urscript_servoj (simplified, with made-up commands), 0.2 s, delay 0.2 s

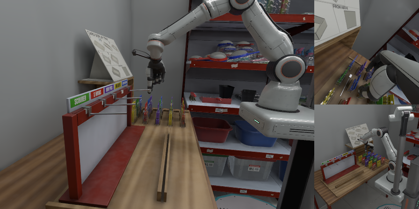R joints 9 32 90 -62 66 88, 682 -225 192, 6 0 -100, 1 -100 0, 40, tips 21 24 177, 21 109 178, 9 62 106, -14 57 94, -30 55 85. Torso joints 588. Base. Camera 540 823 356, 9 -97 -24, -99 -10 4
servoj([0.1576, 0.5594, 1.5723, -1.0903, 1.1558, 1.5442])
rq_move(180)
set_thumb([0.021, 0.024, 0.177])
set_index([0.021, 0.109, 0.178])
set_middle([0.009, 0.062, 0.106])
set_ring([-0.014, 0.057, 0.094])
set_little([-0.030, 0.055, 0.085])
set_torso([0.588])
set_base([0.000, 0.000, 0.0000])

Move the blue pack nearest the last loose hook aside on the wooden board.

servoj([0.1584, 0.5836, 1.5652, -1.0941, 1.1400, 1.5640])
rq_move(165)
set_thumb([0.021, 0.018, 0.177])
set_index([0.021, 0.114, 0.178])
set_little([-0.030, 0.055, 0.084])
set_base([0.000, 0.000, -0.0001])
